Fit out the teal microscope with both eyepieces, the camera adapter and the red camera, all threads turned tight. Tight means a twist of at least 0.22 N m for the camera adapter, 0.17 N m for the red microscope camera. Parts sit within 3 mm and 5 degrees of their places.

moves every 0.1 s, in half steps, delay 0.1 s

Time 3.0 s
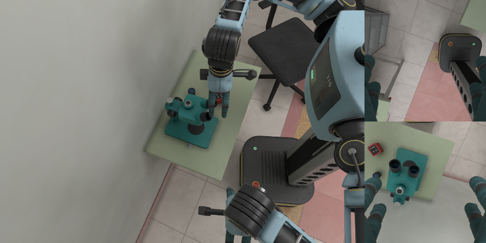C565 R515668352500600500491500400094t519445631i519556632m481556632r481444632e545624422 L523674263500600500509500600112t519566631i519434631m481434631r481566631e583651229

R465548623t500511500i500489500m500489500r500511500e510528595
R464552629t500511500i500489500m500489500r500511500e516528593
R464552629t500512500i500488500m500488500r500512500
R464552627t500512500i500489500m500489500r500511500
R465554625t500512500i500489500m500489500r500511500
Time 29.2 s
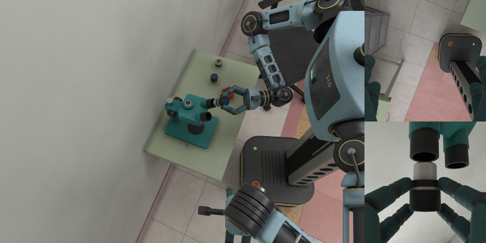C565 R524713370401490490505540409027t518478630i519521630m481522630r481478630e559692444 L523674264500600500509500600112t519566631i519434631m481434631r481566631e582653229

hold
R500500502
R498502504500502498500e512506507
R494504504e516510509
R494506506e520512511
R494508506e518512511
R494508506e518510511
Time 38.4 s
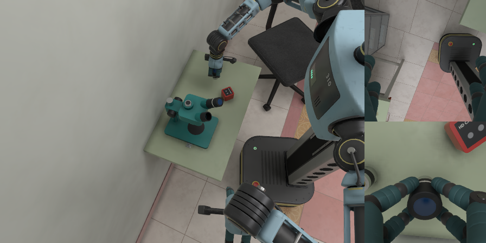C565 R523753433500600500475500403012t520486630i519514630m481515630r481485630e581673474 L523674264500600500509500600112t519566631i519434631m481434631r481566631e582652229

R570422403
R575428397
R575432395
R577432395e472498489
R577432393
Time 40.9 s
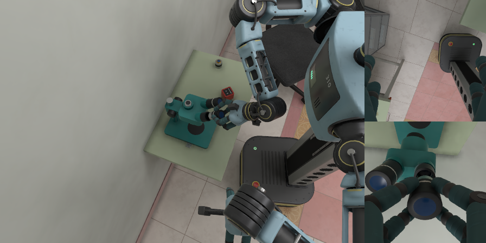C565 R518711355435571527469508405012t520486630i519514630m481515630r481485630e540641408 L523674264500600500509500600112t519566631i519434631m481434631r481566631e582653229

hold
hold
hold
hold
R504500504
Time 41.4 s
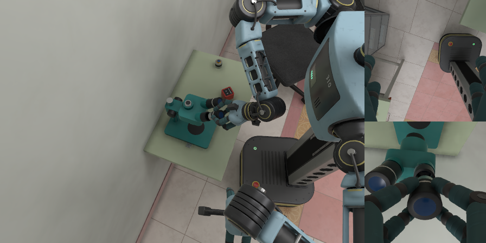C565 R518711354435571527469507405012t520486630i519514630m481515630r481485630e540641408 L523674264500600500509500600112t519566631i519434631m481434631r481566631e582653229

hold
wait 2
R502498502
R500502504
R498504506
R494508506
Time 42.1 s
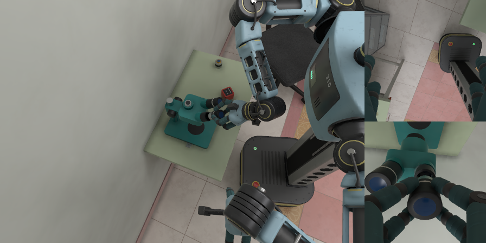C565 R518712355435571527469507405012t520486630i519514630m481515630r481485630e540642408 L523674264500600500509500600112t519566631i519434631m481434631r481566631e582653229

R494508506
R492510506
R494510506
R494510506
R494508506
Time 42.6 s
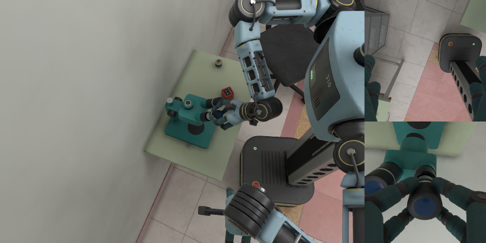C565 R516714356435571527469508405012t520486630i519514630m481515630r481485630e539643409 L523674264500600500509500600112t519566631i519434631m481434631r481566631e582653229

R494508506
R492508506
R492510508
R492510508
R494510508
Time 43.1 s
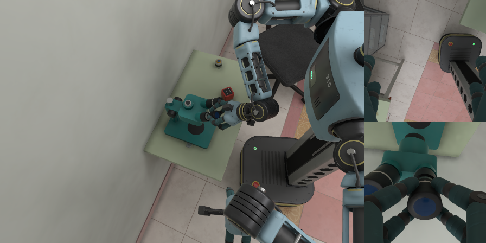C565 R514716356435571527469507405012t520486630i519514630m481515630r481485630e539644409 L523674264500600500509500600112t519566631i519434631m481434631r481566631e582653229

R494508506
R494508506
R492508506
hold
hold
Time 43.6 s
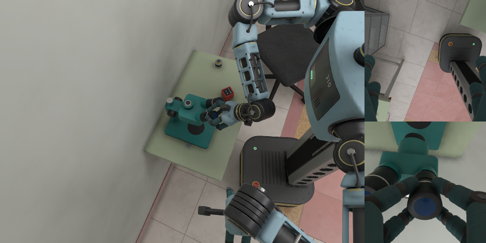C565 R512718357435571527469507405012t520486629i519514630m481515630r481485630e539645410 L523674264500600500509500600112t519566631i519434631m481434631r481566631e582653229

R502498502
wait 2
Ri500478489m500478489r500522489
Rt499506497i500487494m500487494r500514494
R504498502t499494500i500503499m500502499r500498499
Rt499487502i500513501m500512501r500488501
Rt499487502i500514501m500514501r500487501
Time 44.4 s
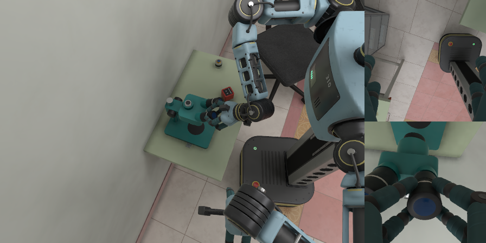C565 R512718357435571527469507405022t519480630i519518630m481518630r481481630e539645410 L523674264500600500509500600112t519566631i519434631m481434631r481566631e582653229

Rt499490501i500514501m500513501r500488501
Rt500496500i500506500m500506500r500494500
Rt500499500i500501500r500498500
Rt500501500m500499500
R504498500r500501500
R508494498
R522478493
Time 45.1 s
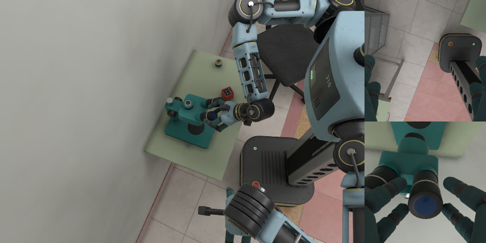C565 R512718357435571527469507405040t518472631i519528631m481528631r481472631e539645410 L523674264500600500509500600112t519566631i519434631m481434631r481566631e582653229

R538460492
R556438494500494496500
R564428511500488490500e507458528
R550438542503478480500e511450569
R529456573503470474500e517460613
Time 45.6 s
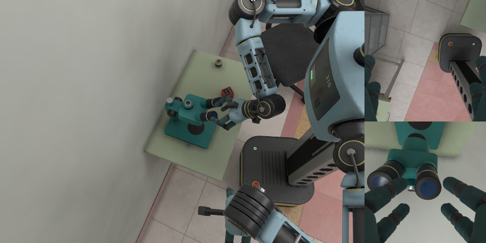C565 R521708356436573524473508404040t518472631i519528631m481528631r481472631e540638414 L523674263500600500509500600112t519566631i519434631m481434631r481566631e582652229

R512472595505466470500e528468639
R504480602503464468500e541478652
R504482602505464468500
R504484602505464468500
R506486602505464468500
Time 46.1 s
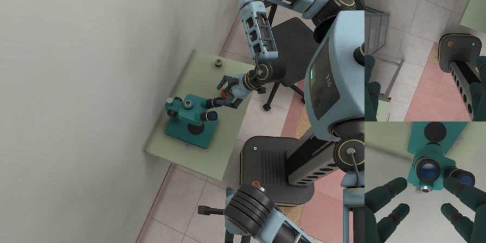C565 R523703377449586511503514401040t518472631i519528631m481528631r481472631e549633444 L523674264500600500509500600112t519566631i519434631m481434631r481566631e582652229

R503488604503462468500
R503494608503462468500
R503502614503462468500
R503514622505464468500
R502526628505464468500
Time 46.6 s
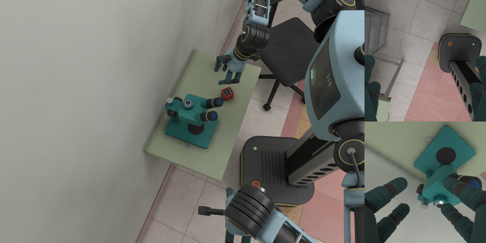C565 R524702396466594502530513405040t518472631i519528631m481528631r481472631e569638468 L523674264500600500509500600112t519566631i519434631m481434631r481566631e582652229

R504540630505466470500
R504554628505470474500
R505568624505474478500
R503580620505480482500
R503590612503484486500
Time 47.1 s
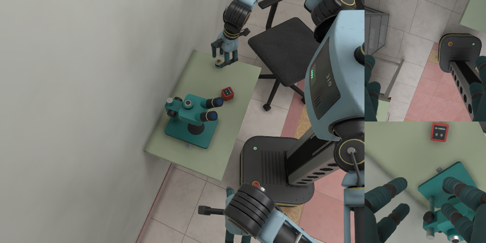C565 R524712422485599499552507415040t518472631i519528631m481528631r481472631e586647479 L523674264500600500509500600112t519566631i519434631m481434631r481566631e582652229

R503596608503486488500e536524510
R505598604504488490500
R506600602504488490500
R506600602504490492500
R504600602502490492500
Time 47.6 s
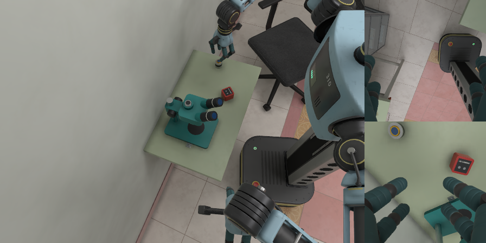C565 R525734446494600498561502421040t518472631i519528631m481528631r481472631e592652480 L523674264500600500509500600112t519566631i519434631m481434631r481566631e582652229

R504602600502490492500
R504604594502490492500
R502610580504490494500
R501612562504492496500
R502600536
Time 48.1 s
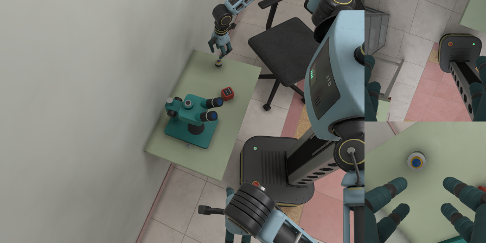C565 R526756465500600499566499425040t518472631i519528631m481528631r481472631e587657479 L523674264500600500509500600112t519566631i519434631m481434631r481566631e582652229

R501578516e471536487
R502548504
hold
hold
hold
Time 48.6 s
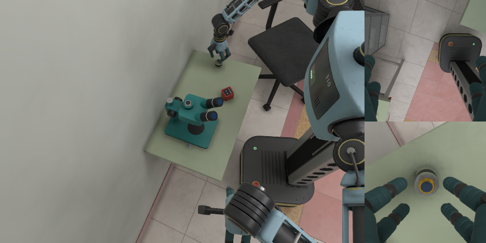C565 R526766467500600500567500426040t518472631i519528631m481528631r481472631e583662477 L523674264500600500509500600112t519566631i519434631m481434631r481566631e582653229

hold
hold
R500498498
R500498496
hold
hold
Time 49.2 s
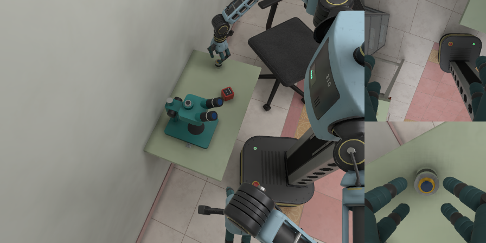C565 R526766466500600500567500426040t518472631i519528631m481528631r481472631e583662477 L523674264500600500509500600112t519566631i519434631m481434631r481566631e582653229

hold
R502502500
R502518500
R504536498
R504548498
R504550498
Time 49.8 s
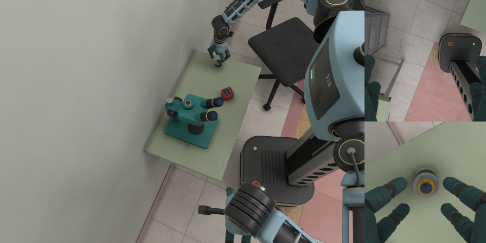C565 R526770466500600500567500426040t518472631i519528631m481528631r481472631e581664476 L523674264500600500509500600112t519566631i519434631m481434631r481566631e582653229

R502544498
R504538498
hold
R502512500
R502502500
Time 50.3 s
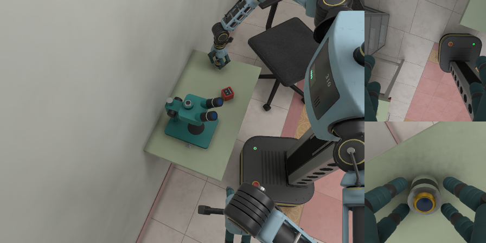C565 R526778466500600500567500426040t518472631i519528631m481528631r481472631e578667474 L523674264500600500509500600112t519566631i519434631m481434631r481566631e582653229

hold
hold
Rt500506500i500495500m500494500r500506500
Rt500512500i500488500m500488500r500512500
Rr500512500
Rt500503499i500496499m500496499r500505499
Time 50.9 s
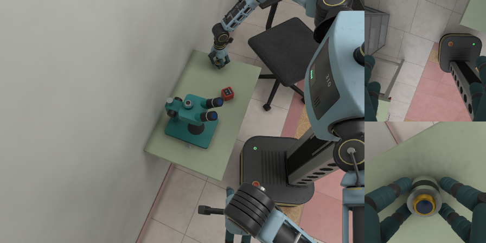C565 R526778466500600500567500426022t518481631i519520631m481519631r481481631e578667474 L523674264500600500509500600112t519566631i519434631m481434631r481566631e582653229

Rt500506497i500489496m500489496r500511496
Rt500513494i500480491m500480491r500519491
R502496500t500511496i500483493m500483493r500516493
R502474500i500485494m500486494
R500446498m500487495
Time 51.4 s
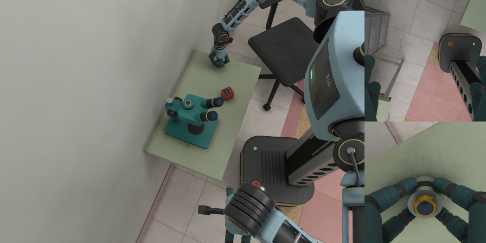C565 R526777466500600500567500426017t519484629i519516629m481515629r481485629e578667474 L523674264500600500509500600112t519566631i519434631m481434631r481566631e582653229

R496414490500496500500
R493392478500492500500
R482390453500484500500t500511496i500483493m500484493r500516493e519458513
R471400429500474500500t500513495i500480491m500482491r500519491
R464414408500466498500t500514494i500477489m500479490r500521490
